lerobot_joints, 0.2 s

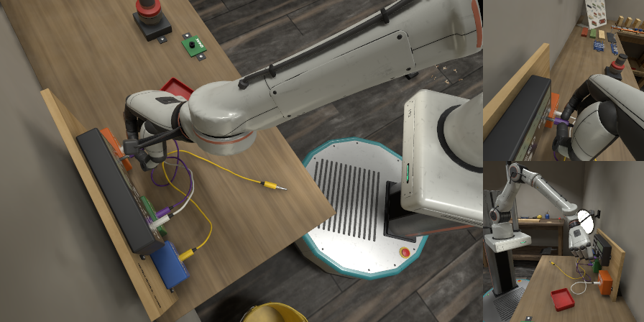R joints -21 35 92 -59 34 112, 778 218 144, 27 36 -89, 65 -75 -11, 0, tips 25 51 154, 26 79 157, 9 64 89, -15 61 79, -31 60 72. Torso joints 529. Base. Camera 574 400 745, -1 -34 -94, -97 -21 9
{"j1.pos": -21.3, "j2.pos": 34.6, "j3.pos": 92.4, "j4.pos": -58.9, "j5.pos": 33.8, "j6.pos": 111.9, "grip.pos": 0, "thumb_x.pos": 25.3, "thumb_y.pos": 51.4, "thumb_z.pos": 154.5, "index_x.pos": 25.9, "index_y.pos": 79.0, "index_z.pos": 156.9, "middle_x.pos": 9.3, "middle_y.pos": 63.7, "middle_z.pos": 88.9, "ring_x.pos": -14.5, "ring_y.pos": 61.5, "ring_z.pos": 79.3, "little_x.pos": -31.4, "little_y.pos": 59.6, "little_z.pos": 72.0, "t1.pos": 529.3, "forward.pos": 0.0, "left.pos": 0.0, "turn_left.pos": 0.0}

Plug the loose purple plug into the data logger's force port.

{"j1.pos": -21.7, "j2.pos": 35.7, "j3.pos": 90.4, "j4.pos": -58.3, "j5.pos": 35.2, "j6.pos": 111.0, "grip.pos": 0, "thumb_x.pos": 26.4, "thumb_y.pos": 64.4, "thumb_z.pos": 148.5, "index_x.pos": 27.9, "index_y.pos": 67.1, "index_z.pos": 151.1, "middle_x.pos": 9.3, "middle_y.pos": 63.7, "middle_z.pos": 89.0, "ring_x.pos": -14.7, "ring_y.pos": 61.9, "ring_z.pos": 78.7, "little_x.pos": -30.3, "little_y.pos": 58.7, "little_z.pos": 72.7, "t1.pos": 529.3, "forward.pos": 0.0, "left.pos": 0.1, "turn_left.pos": 0.0}
